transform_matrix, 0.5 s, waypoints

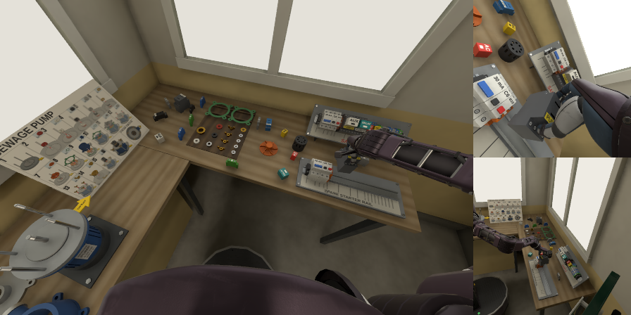R 511 -384 158, -3 -33 -94, 99 -11 0, 31, tips 13 10 105, 13 69 105, 5 38 52, -9 36 47, -18 35 43. Base. Camera 122 2 667, 56 5 -83, 8 -100 0
matrix: 0.100 0.994 -0.034 0.511 0.938 -0.106 -0.330 -0.384 -0.332 0.001 -0.943 0.158; gripper: 0.031; thumb: 0.013 0.010 0.105; index: 0.013 0.069 0.105; middle: 0.005 0.038 0.052; ring: -0.009 0.036 0.047; little: -0.018 0.035 0.043
base: 0.000 0.000 0.000

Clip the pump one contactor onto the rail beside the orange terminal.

matrix: 0.256 0.963 -0.089 0.488 0.908 -0.271 -0.319 -0.394 -0.331 0.001 -0.944 0.098; gripper: 0.016; thumb: 0.013 0.026 0.103; index: 0.014 0.053 0.104; middle: 0.005 0.037 0.053; ring: -0.008 0.035 0.048; little: -0.018 0.034 0.043
